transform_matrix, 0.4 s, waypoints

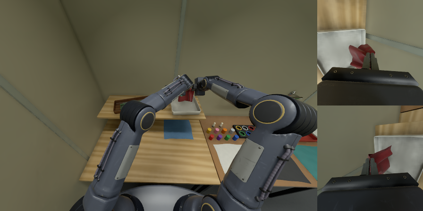R 701 -254 411, 75 7 -66, -66 0 -75, 3. L 701 -153 411, 75 -9 -66, 66 0 75, 2. Base. Head 0 42. Camera 58 -2 835, 74 0 -67, 0 -100 0
right matrix: 0.054 -0.662 0.748 0.701 -0.997 -0.001 0.071 -0.254 -0.046 -0.750 -0.660 0.411; gripper: 0.003
left matrix: 0.069 0.658 0.750 0.701 0.996 -0.003 -0.090 -0.153 -0.057 0.753 -0.655 0.411; gripper: 0.002
base: 0.000 0.000 0.000
head: -0.001 0.735

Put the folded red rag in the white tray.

right matrix: 0.055 -0.643 0.764 0.706 -0.997 -0.001 0.071 -0.255 -0.045 -0.765 -0.642 0.409; gripper: 0.002
left matrix: 0.069 0.646 0.760 0.707 0.996 -0.005 -0.086 -0.152 -0.052 0.763 -0.644 0.408; gripper: 0.000
head: -0.001 0.736
